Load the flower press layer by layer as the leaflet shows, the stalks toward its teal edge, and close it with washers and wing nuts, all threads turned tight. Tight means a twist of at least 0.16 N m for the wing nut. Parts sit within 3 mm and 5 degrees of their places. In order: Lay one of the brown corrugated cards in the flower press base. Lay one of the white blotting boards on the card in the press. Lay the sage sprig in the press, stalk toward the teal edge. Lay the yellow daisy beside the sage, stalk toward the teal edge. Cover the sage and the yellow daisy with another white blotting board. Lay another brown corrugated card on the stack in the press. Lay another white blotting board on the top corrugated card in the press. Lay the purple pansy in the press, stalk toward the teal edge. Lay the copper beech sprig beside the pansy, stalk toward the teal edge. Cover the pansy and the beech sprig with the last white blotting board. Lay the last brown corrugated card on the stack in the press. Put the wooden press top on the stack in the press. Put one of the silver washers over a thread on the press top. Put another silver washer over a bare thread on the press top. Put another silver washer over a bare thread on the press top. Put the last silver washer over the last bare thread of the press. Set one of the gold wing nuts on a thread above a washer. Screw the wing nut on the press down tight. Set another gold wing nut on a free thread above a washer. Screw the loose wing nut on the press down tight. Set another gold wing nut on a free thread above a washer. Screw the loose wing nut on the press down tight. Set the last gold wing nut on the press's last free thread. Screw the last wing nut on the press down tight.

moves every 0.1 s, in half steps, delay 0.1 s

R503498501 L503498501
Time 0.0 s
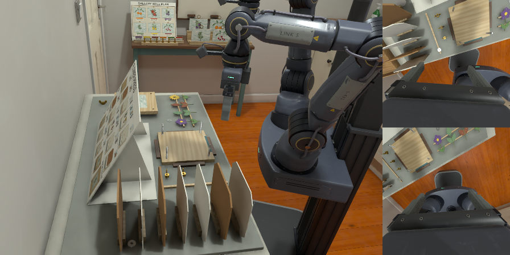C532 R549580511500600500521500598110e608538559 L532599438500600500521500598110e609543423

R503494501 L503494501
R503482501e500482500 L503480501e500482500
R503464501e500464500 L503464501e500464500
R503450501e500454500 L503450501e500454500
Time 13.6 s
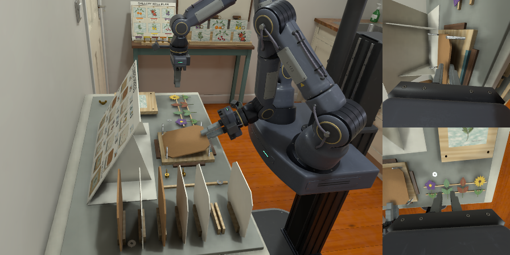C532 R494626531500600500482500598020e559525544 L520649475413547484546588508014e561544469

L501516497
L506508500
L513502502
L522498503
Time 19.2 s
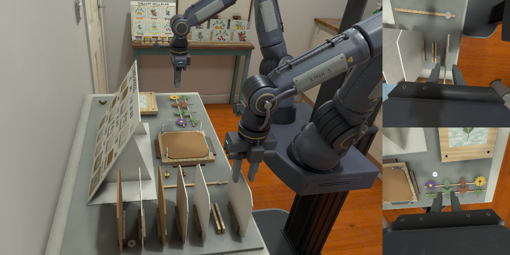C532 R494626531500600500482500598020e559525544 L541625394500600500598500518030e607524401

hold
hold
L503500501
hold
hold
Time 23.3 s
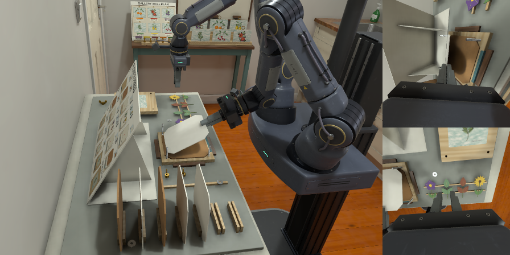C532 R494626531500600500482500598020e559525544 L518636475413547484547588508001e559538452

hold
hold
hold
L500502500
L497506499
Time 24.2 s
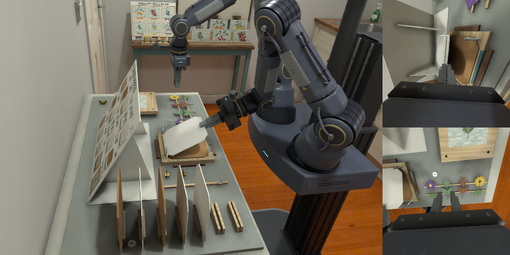C532 R494626531500600500482500598020e559525544 L517638474413547484546588508001e558539453

hold
hold
hold
L502500499
L506510500
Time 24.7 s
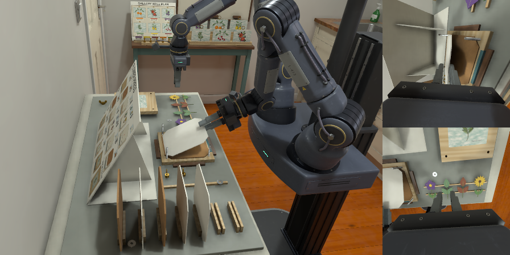C532 R494626531500600500482500598020e559525544 L517638474413547484546588508014e558540453

L511522500
L513534502
L513538502
L509536501
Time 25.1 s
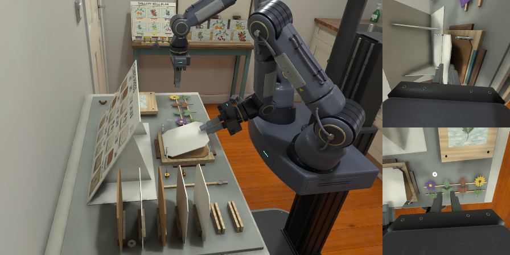C532 R494626531500600500482500598020e559525544 L519644474413547484546588508014e555543457

L504532499
L501524497
L502516499
L506508500
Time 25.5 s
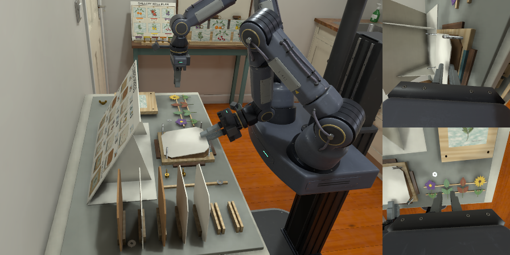C532 R494626531500600500482500598020e559525544 L519650474413547484546588508014e551550462

L513502502
L522498501
L524496502
L524498502
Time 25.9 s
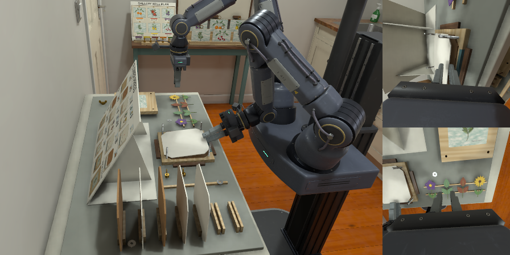C532 R494626531500600500482500598020e559525544 L521651475413547484546588508014e551551464

L518500502
L511500500
hold
hold
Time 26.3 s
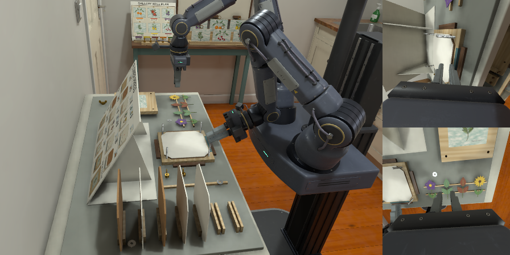C532 R494626531500600500482500598020e559525544 L525651476413547484546588508014e552551466

hold
R511508500 L504486501
R522520503 L508472499
R541540507 L513450495501500496500
R555558510 L515436484502498489516e533430420
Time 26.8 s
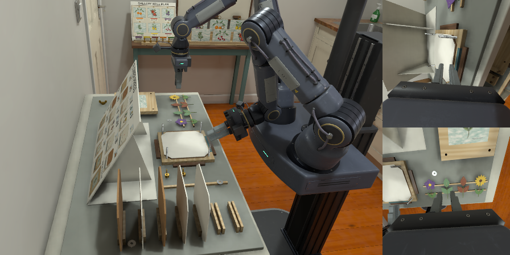C532 R495628531500600500482500598020e559525544 L525648476413547484546588508014e554549465

R561568510 L511438460506498475500e530426351
R563570509 L506446432507500459500e546428295
R551554507 L503456418507500453500e584436294
R536536506 L503462418509500452500e618446331
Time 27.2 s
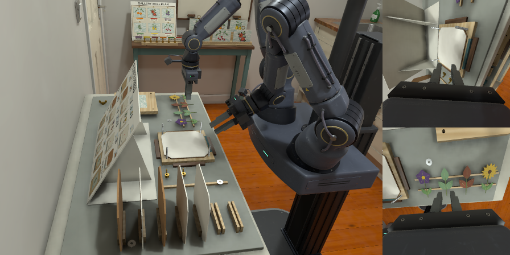C532 R507642534500600500482500598020e559525545 L527636468423562485561579511030e561534437

R525522506 L505466424509500452500e627462374
R516514503499500498500 L503466425509500454500e614478408
R509508501 L499466420510500456500
R502500499500500500500 L499468420508502457500
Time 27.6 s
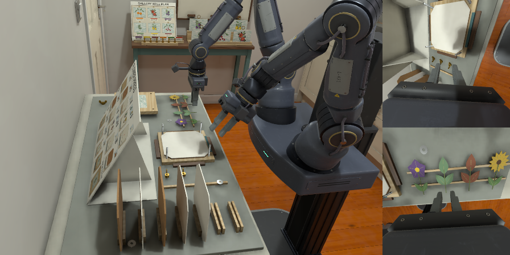C532 R512648535500600500482500598020e557526545 L528629453445583488581556515030e586525408

L499466409508502457500
R503498501 L497464391507502455500
L492464376507502459500
L485468367508500468500
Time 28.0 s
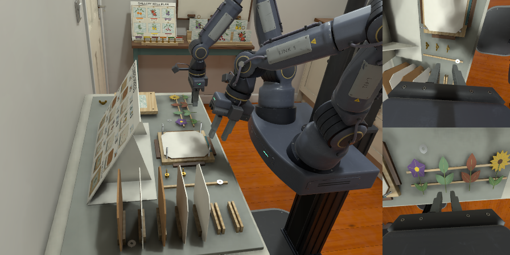C532 R513648535500600500482500598020e557526545 L527622435473596495594528518030e599525400

L481474369505500477500
L479478363502502482500
L479482376500502487500
L484486402499500492500
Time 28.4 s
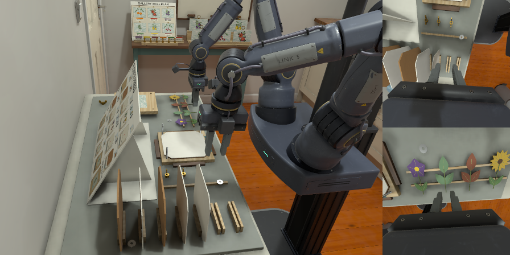C532 R513648535500600500482500598020e557526545 L523615404496600500598504518030e598528395

L490492442498500494500
L497496473
hold
hold
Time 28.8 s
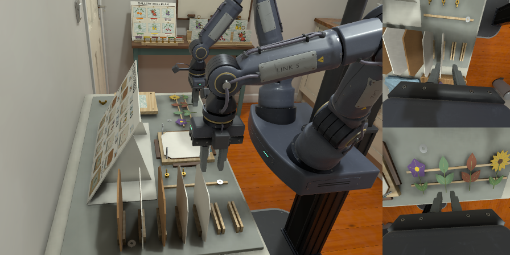C532 R513648535500600500482500598020e557526545 L520614389500600500598500518030e594530391

hold
hold
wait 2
R501500502 L501498504
hold
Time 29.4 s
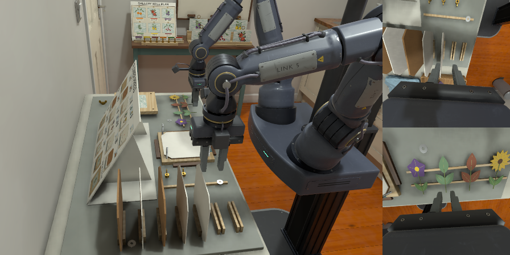C532 R513648535500600500482500598020e557526545 L520614389500600499598500518030e595530391

hold
hold
R502510499
R500520500
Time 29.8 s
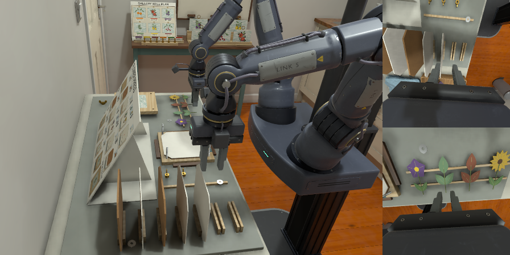C532 R513648535500600500482500598020e557526545 L520613389500600499598500518030e595530391

R500532500
R500536500
R502534499
R502524499 L503498501
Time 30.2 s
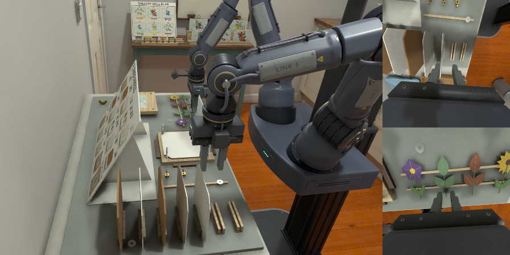C532 R512655535500600500482500598020e551528543 L520613389500600499598500518030e594530391

R502514499
R503506501
hold
hold
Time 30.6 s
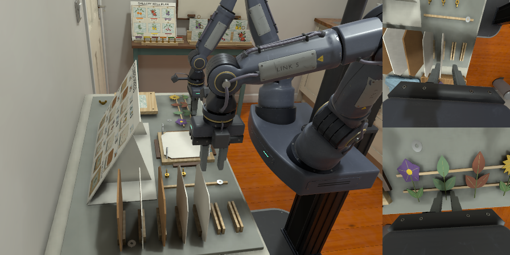C532 R513658535500600500482500598020e548530542 L520613389500600499598500518030e595530392

R502500499500500500480
hold
hold
R501498502
hold
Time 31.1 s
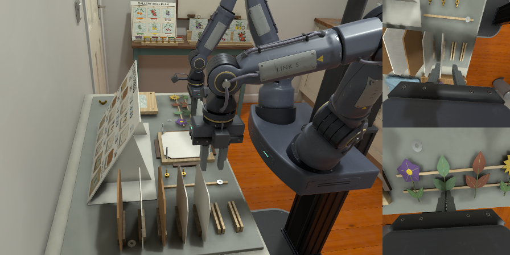C532 R513658535500600500482500598002e548530542 L520613389500600499598500518030e595530392

hold
hold
R503480501
R503458497
R503434478
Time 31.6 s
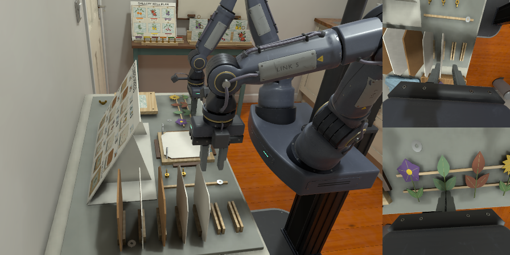C532 R512657535500600500482500598001e549530542 L520613389500600499598500518030e595530392

R503422454
R504418428
R506426409
R506448398e520490465
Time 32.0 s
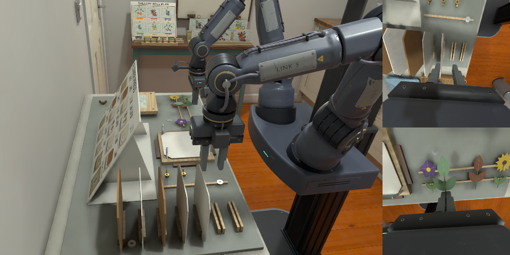C532 R513642526500600500482500598001e561524543 L520613389500600499598500518030e595530392

R506464385
R506484381
R508496378
R508508378
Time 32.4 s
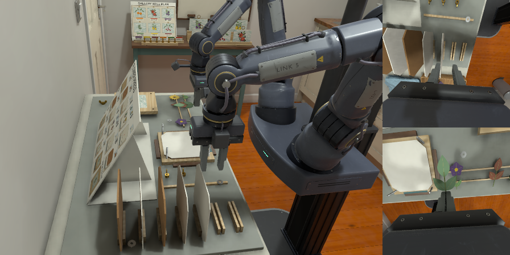C532 R514634503500600500482500598001e563523534 L520613389500600499598500518030e595530392

R507518383
R505536390
R506552398
R506550421
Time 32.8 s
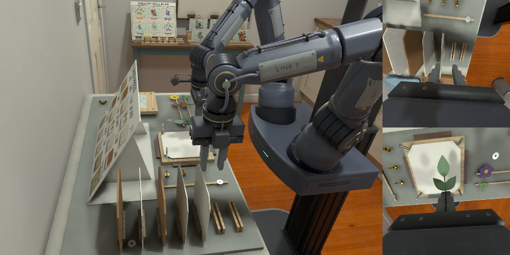C532 R515638478500600500482500598001e557526517 L520613389500600499598500518030e595530392

R503538444
R501520474
R502506493
hold
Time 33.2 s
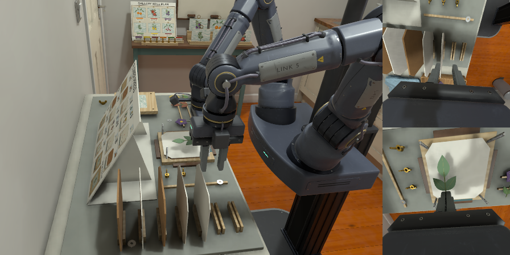C532 R516646465500600500482500598001e553532505 L520613389500600499598500518030e595530392

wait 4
R501498504
hold
R501498504
hold
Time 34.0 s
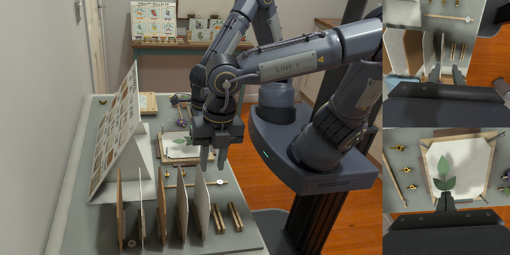C532 R516646465500600500482500598001e553532505 L520613389500600499598500518030e595530392

hold
R501506502
R501514502
R501522502
R501528502
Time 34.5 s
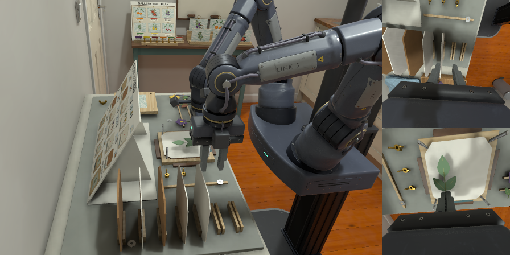C532 R515648465500600500482500598001e552532504 L520613389500600499598500518030e595530392

R501528504
R501522502
R501514502
R501508502500500500513
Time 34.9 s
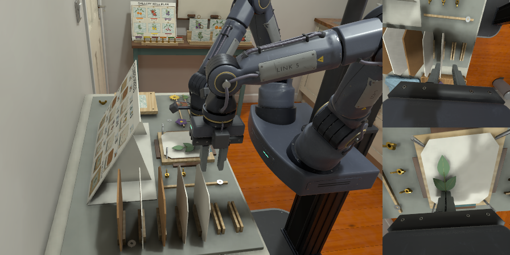C532 R515654465500600500482500598001e550535502 L520613389500600499598500518030e595530392

hold
hold
hold
hold
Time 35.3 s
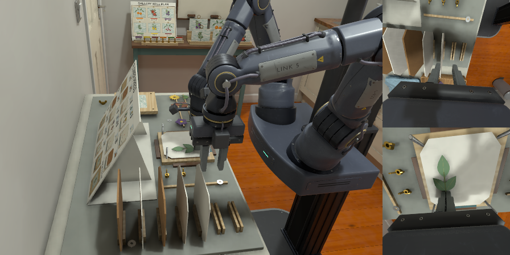C532 R515654465500600500482500598008e549535501 L520613389500600499598500518030e595530392

hold
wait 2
R501478504
R501454510500500500504
R500440542
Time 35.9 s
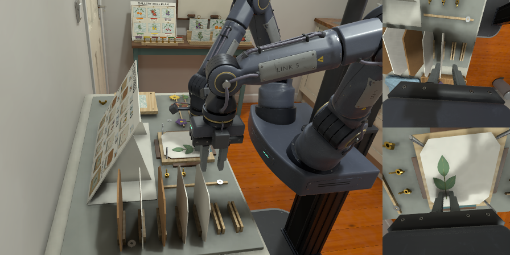C532 R515653465501600500482500598014e550535502 L520614389500600499598500518030e595530392

R498440577
R495444604
R493448617
R495460623500500500500
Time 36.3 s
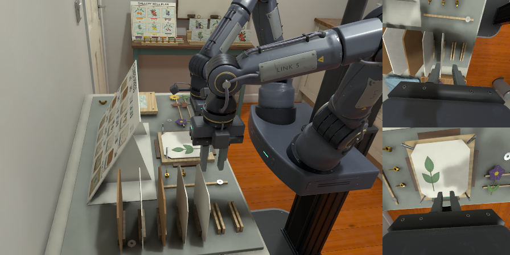C532 R514641479500600500482500598018e555527517 L520613389500600499598500518030e595530392

R494472627
R494486627
R493494630
R492498628
